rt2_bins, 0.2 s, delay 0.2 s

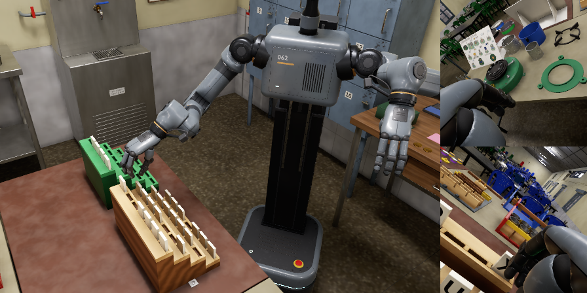R 594 -420 200, 21 -16 -97, 77 -59 26, 17, tips 16 30 124, 25 64 124, 6 63 124, -13 40 67. L 519 278 379, 0 0 -100, -100 0 0, 96, tips 17 13 122, 29 -106 123, 6 -107 125, -18 -107 121. Camera 1431 130 954, -79 -26 -56, -32 95 1

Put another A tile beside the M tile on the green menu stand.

0 128 128 124 128 128 128 211 128 128 128 128 128 128 128 128 128 128 128 128 128 128 128 128 128 128 0 128 128 128 128 128 128 128 128 128 128 128 128
